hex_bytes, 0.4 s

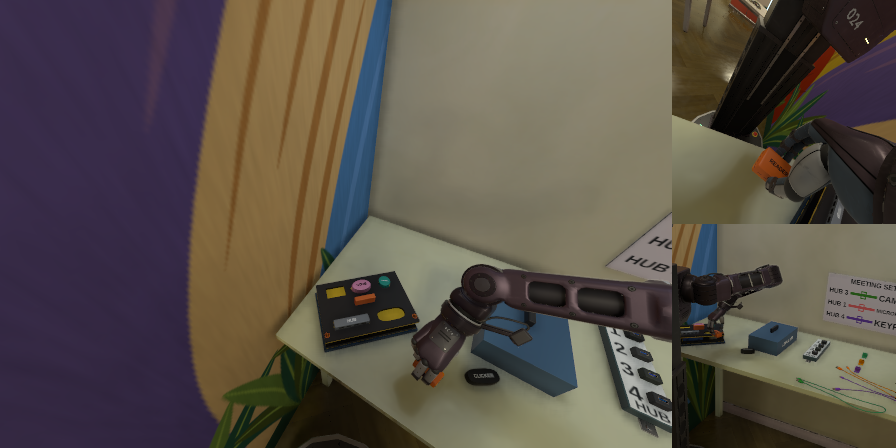R 180 494 149, 0 100 0, -80 0 -61, 25, tips 13 19 105, 19 57 105, 5 57 105, -8 35 47, -18 34 43. Base. Camera 1393, 0 65 76, 100 0 0

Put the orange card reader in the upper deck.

50E8627DF802813D9CDE08008008008008008008008008007F480B7F77FC80C800800800800
